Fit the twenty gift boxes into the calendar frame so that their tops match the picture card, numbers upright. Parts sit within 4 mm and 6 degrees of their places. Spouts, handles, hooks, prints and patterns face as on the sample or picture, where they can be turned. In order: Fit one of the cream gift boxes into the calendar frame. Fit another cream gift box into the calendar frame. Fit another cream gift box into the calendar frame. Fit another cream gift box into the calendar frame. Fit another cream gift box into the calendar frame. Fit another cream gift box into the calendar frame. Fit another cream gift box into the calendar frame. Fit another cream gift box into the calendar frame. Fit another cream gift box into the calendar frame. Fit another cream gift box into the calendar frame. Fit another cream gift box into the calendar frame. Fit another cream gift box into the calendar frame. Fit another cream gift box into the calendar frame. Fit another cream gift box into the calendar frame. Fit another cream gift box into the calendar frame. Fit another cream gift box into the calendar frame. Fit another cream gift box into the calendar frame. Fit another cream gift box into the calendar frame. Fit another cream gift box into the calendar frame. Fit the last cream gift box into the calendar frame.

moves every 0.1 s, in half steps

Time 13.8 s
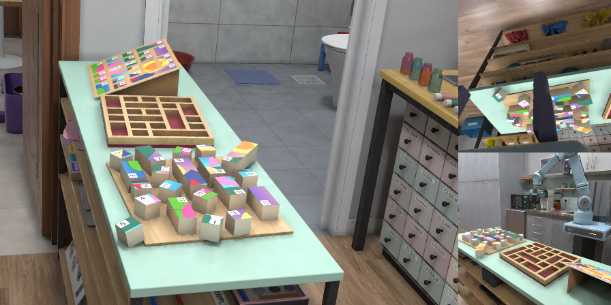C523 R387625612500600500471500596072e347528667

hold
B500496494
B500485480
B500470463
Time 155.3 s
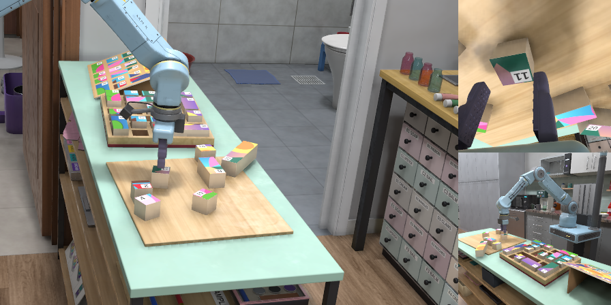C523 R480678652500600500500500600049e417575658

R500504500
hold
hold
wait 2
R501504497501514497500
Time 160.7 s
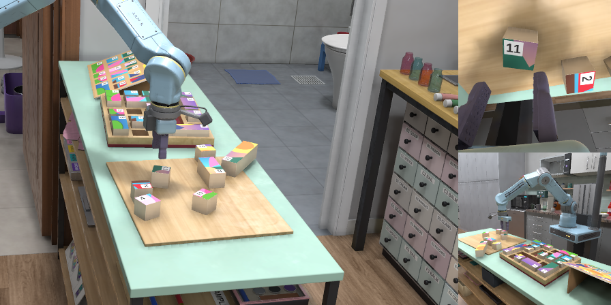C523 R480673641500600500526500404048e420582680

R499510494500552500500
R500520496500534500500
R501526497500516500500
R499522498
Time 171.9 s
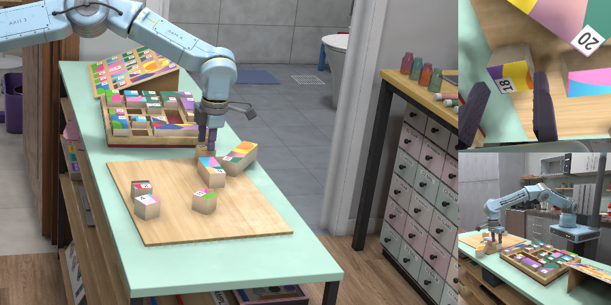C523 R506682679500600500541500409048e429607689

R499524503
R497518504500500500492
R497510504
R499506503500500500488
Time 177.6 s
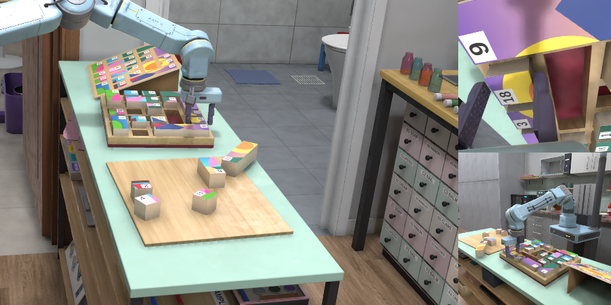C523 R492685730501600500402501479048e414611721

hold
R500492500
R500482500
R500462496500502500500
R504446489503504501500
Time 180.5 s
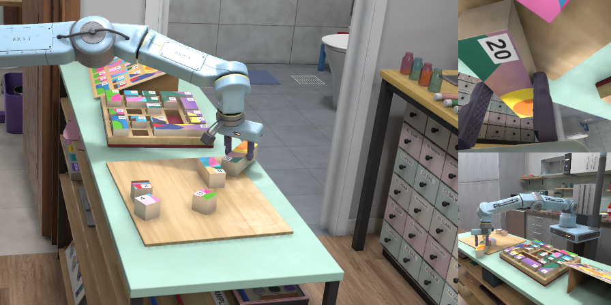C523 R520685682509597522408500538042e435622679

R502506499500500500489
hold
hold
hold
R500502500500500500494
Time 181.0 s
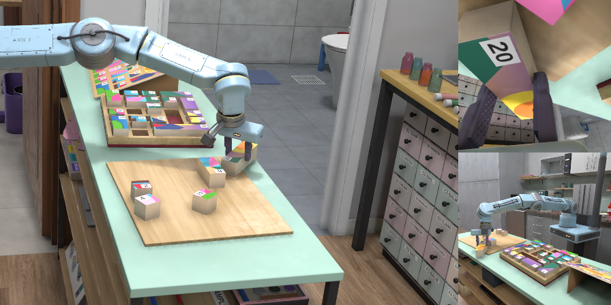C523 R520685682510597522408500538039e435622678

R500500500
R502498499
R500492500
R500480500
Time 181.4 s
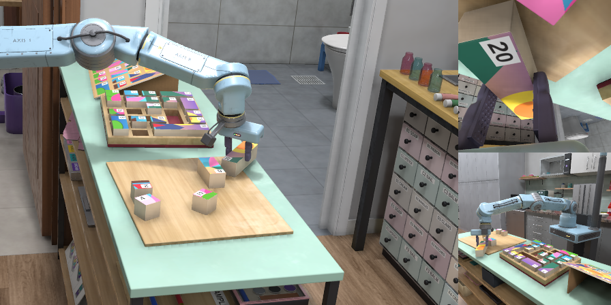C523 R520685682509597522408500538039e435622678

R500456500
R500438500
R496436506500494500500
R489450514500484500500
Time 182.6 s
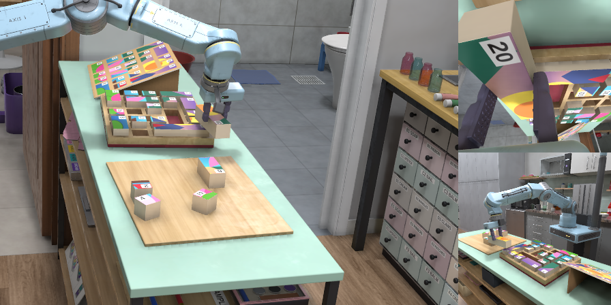C523 R502671702490597521411500454039e427606693

R458500536500432500500
R458498536500430500500
R463498534500432500500
R463498529501432502500
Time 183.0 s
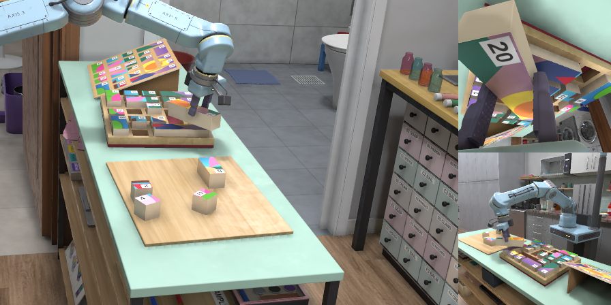C523 R493671710481597513446500416039e423603701

R467498527501432502500
R473498527500432500500
R475498526500430500500
R478498524500432500500e486492522
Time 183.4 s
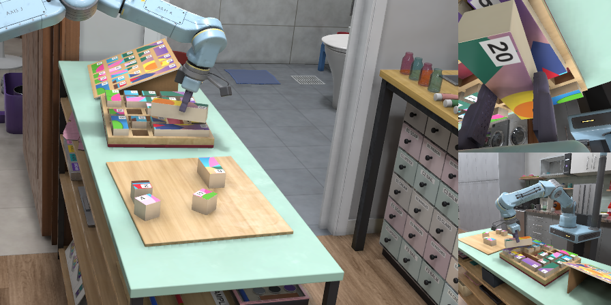C523 R486671715476597501495500400039e420602708

R483498524500434500500
R486498527501432502500
R490500529501432502500
R493500528500432500500
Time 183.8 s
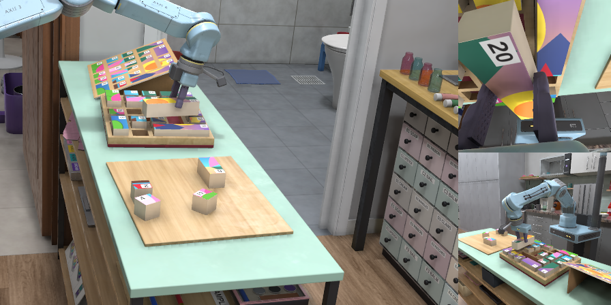C523 R483671721479597489545500411039e416601713

R496498529500432500500
R500498531500432500500
R504500536501434502500
R506498539501430502500
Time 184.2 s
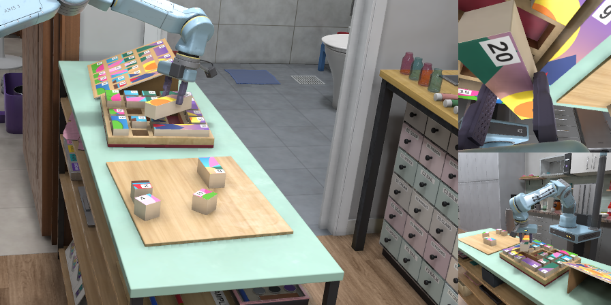C523 R483671728487597480583500445039e413602718

R507498541500432500500
R506498544500432500500
R508498547500434500500
R508500547500438500500
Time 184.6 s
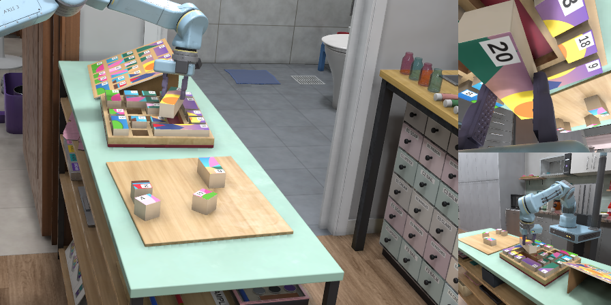C523 R485671738499597476600500493039e411604723

R506510539500452500500
R504520527500468500500
R504530513500482500500
R500532504
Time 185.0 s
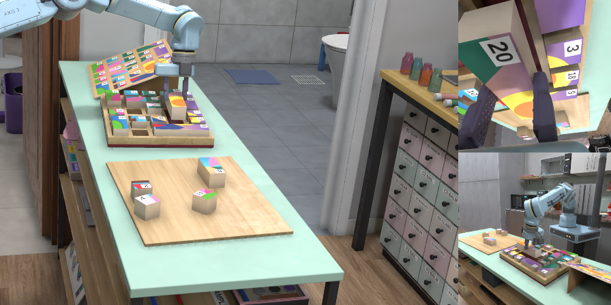C523 R486675744505597477598500520039e410608725

R498526501
R500514500
R500506500
hold
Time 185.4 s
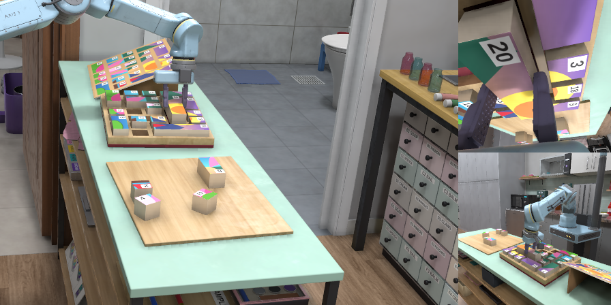C523 R486679744505597477598500520039e410610726

hold
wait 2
R500498500498498501500
R500502500
R500504500
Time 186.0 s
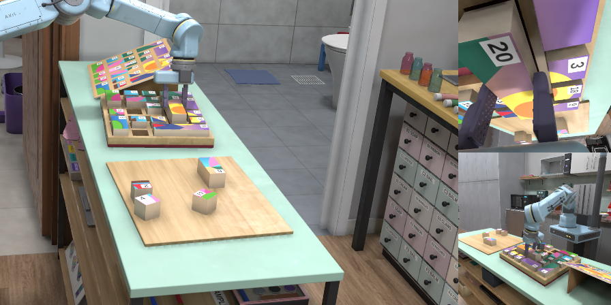C523 R486680744505597476598500521039e410610726

R500506500
R500508500
R500510500
R500508500
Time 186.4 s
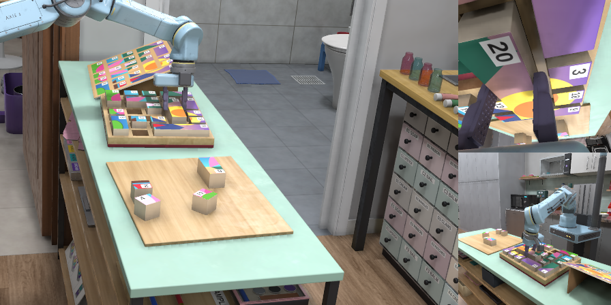C523 R486682744505597476598500521039e410612726

R500508500
R500508500
R499508498
R499508498
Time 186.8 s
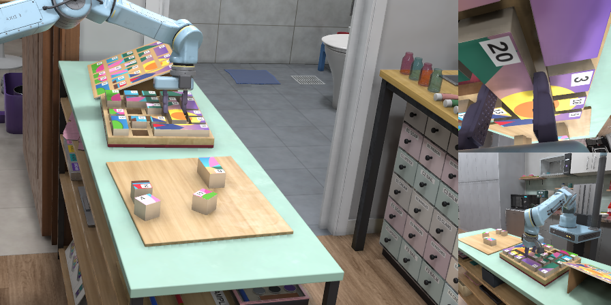C523 R486684744505597476598500521039e411613726

R500508500500500500510
hold
hold
hold
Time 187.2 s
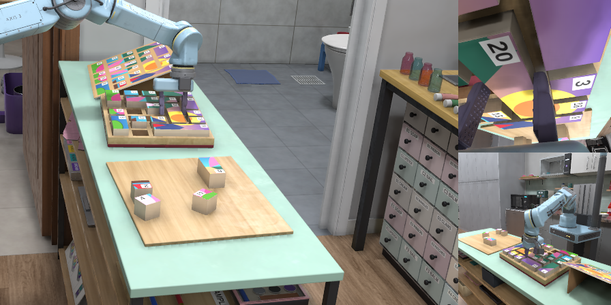C523 R486685744505597476598500521049e411613726

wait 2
R500494500
R500482500
R499462498502502499500
R498448492502508499500
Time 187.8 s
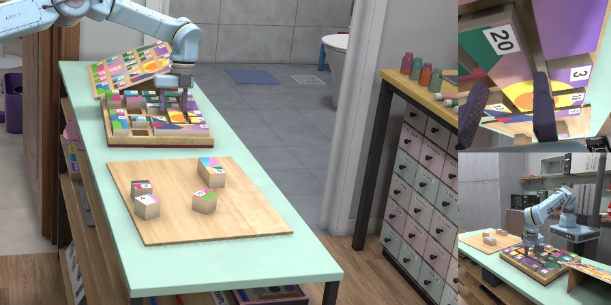C523 R486681744505597476598500521049e410611726

R495452476502524499500
R492468460503538501500
R490482447504554500500
R488494439504564500500
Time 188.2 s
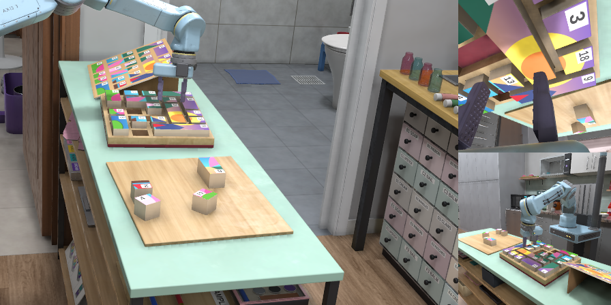C523 R484673736499598478600499493049e410603723

R490502438504566500500
R494500441506568499500
R497500444505570497500
R502500441505570497500
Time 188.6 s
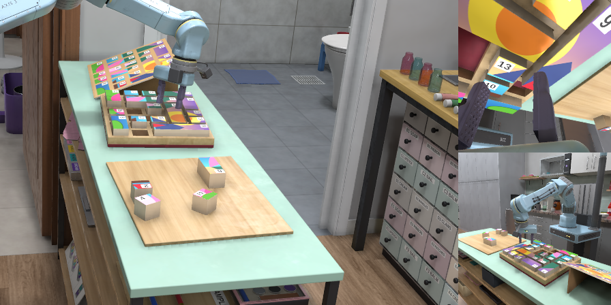C523 R483673723490598485583500444049e411598718

R506500444505568496500
R510500442503570496500
R511500446503568496500
R516500441502568495500
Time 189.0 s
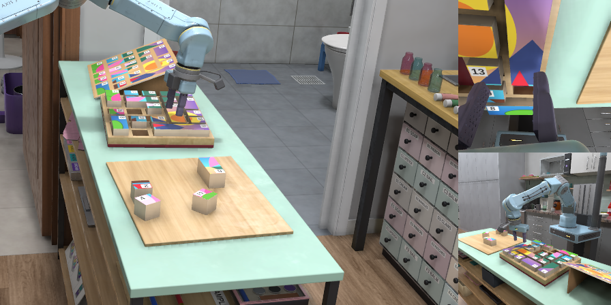C523 R485673710487599494544500410049e414596712

R518498440502568495500
R520500437502570495500
R524500435501570493500
R524500435499568494500
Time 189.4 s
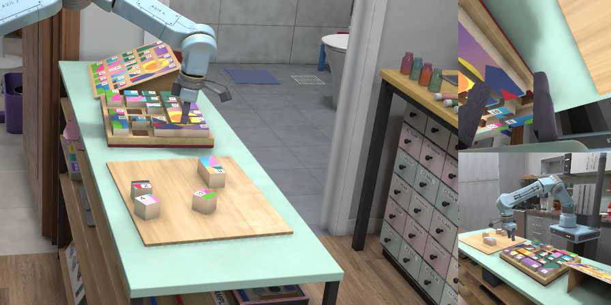C523 R490673697491600501493500400049e418596706

R526500430497568495500
R527500427497568495500
R526500425497570495500
R524500422497568495500
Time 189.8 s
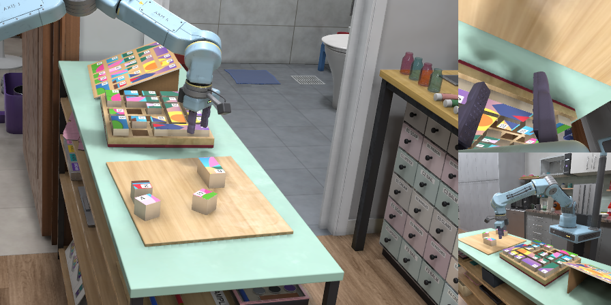C523 R495673681496600503443500418049e422597698

R523500420496568495500
R522500422496566495500
R520506430496558495500
R513512440496546497500
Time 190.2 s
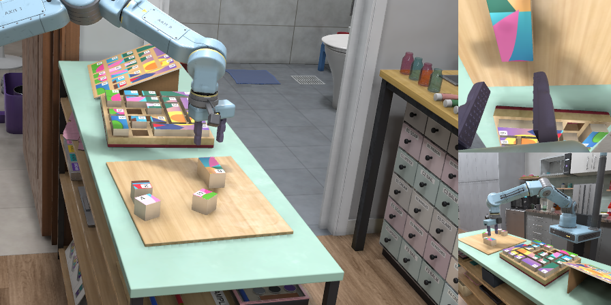C523 R500673664500600501411501454049e426600690

R507522463497530499500
R505526482497516499500
R502522495
R501514497500500500500
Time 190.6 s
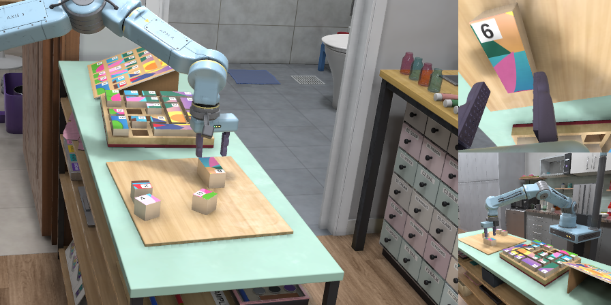C523 R501678659501600500405500468049e428604688

R500504500
hold
hold
hold
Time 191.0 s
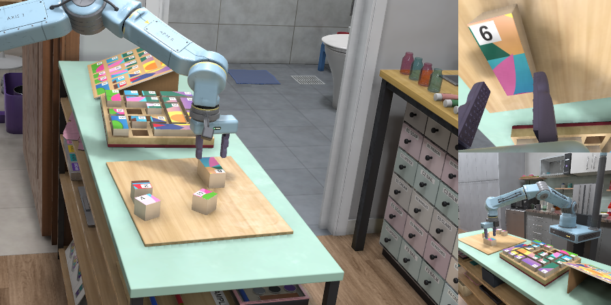C523 R501679659501600500405501467049e429605688

R501506502
R500514504
R500522504
R501524502
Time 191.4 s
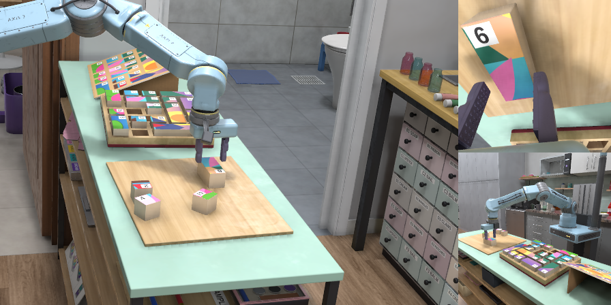C523 R502682660501600500405501467049e429606688

R503522501
R504518500500500500492
R504512500
R503506501500500500488
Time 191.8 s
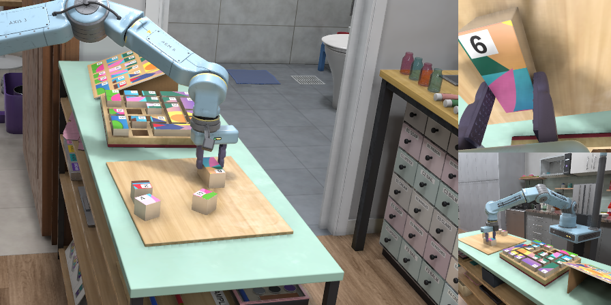C523 R502686660501600500406501467039e430609688

hold
hold
hold
R500502500500500500494
R500500500
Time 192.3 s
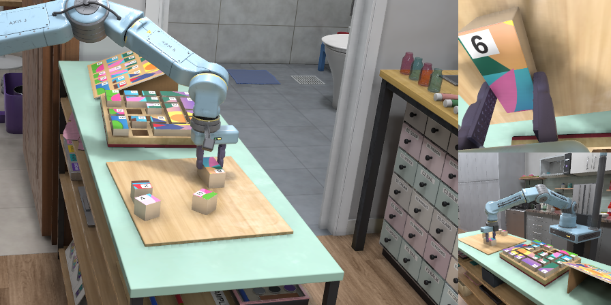C523 R502686660501600500406501467039e430609688

R500498500
R500492500
R500480500
R500456500
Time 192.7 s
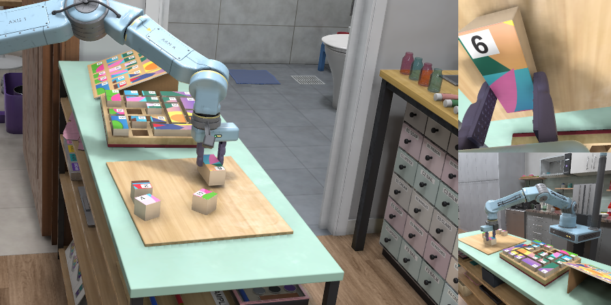C523 R502683660500600500406500467039e430608688

R499438503500498500500
R495438512500494500500
R486450522500486500500
R474472546500472500500
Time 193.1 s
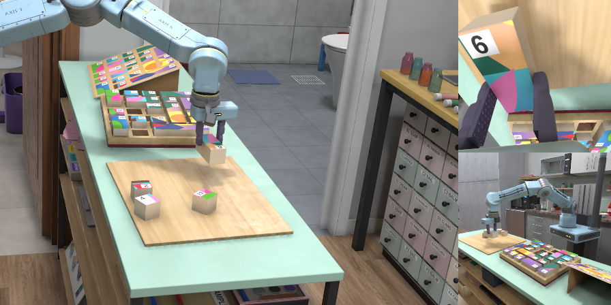C523 R500671664501600500408501460039e427600689

R461488570500460500500
R448498590500450500500
R443500597500442500500
R439498603500440500500
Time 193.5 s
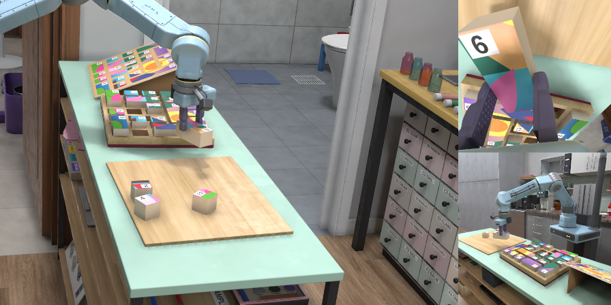C523 R489671683501600500431501428039e417592704

R441498602500440500500
R440500605500440500500
R442500604500440500500
R439500603500440500500
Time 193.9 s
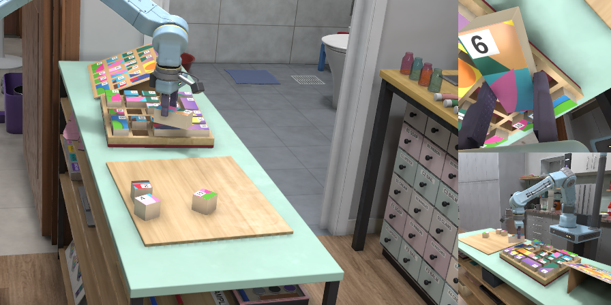C523 R475671706501600500470500404039e404585717

R440498600500442500500
R444498596500444500500
R447502592500446500500
R459510571500458500500
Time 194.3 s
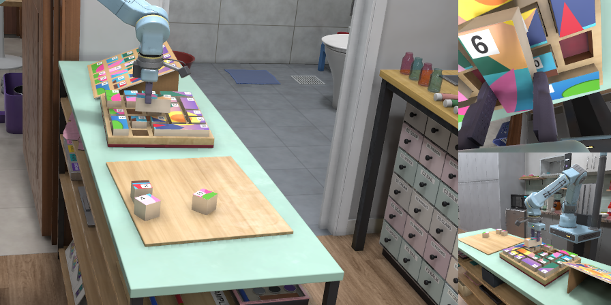C523 R463671726501600500511500401039e392581726

R471518550500472500500
R485530525500486500500
R494536510
R501528502
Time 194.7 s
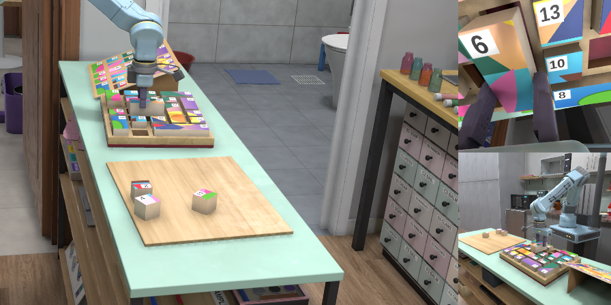C523 R460678731501600500521500402039e390583730

R500514500
R500506500
hold
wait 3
R501502502
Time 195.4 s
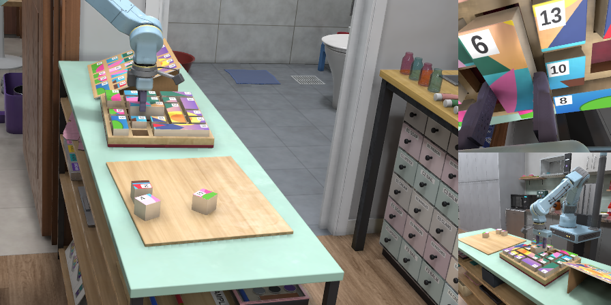C523 R460679731501600500520500402039e391584730

R501504502
R501506502
R500506500
R500508500
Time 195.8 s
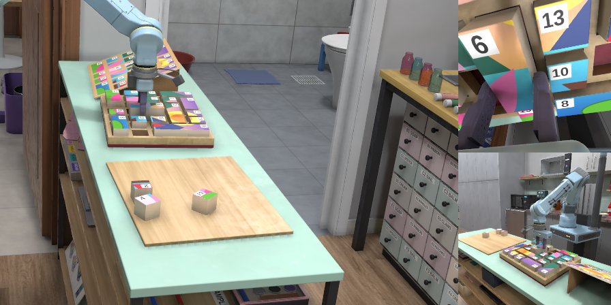C523 R460681731501600500520500402039e392585730

R500510500
R498510501
R498510501
R500510500
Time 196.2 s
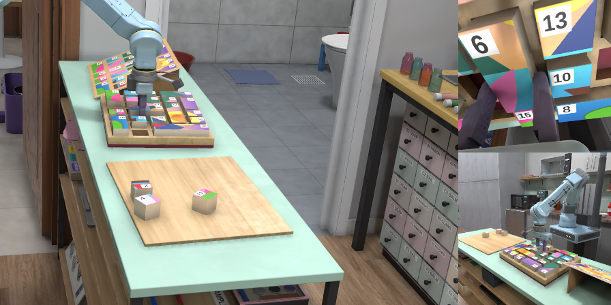C523 R460683731501600500520500402039e392587731

R502510499
R500510500
R500508500500498500510
hold
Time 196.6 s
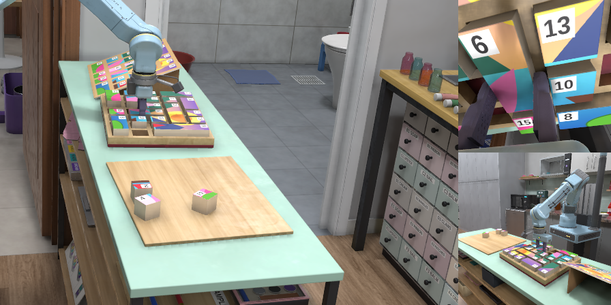C523 R460685731501600500521500402039e393588731

hold
hold
hold
hold
R499492498
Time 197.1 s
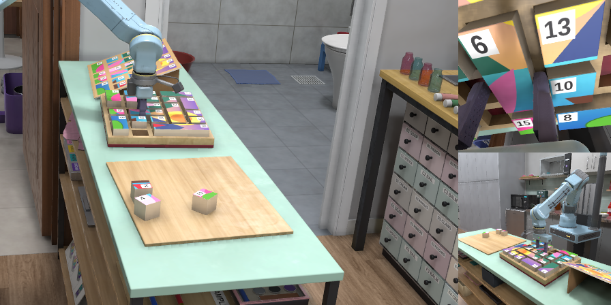C523 R460685731501600500521500402049e393588731

R499482498500502500500
R500462496500504500500
R502448486500508500500
R503452461500524500500
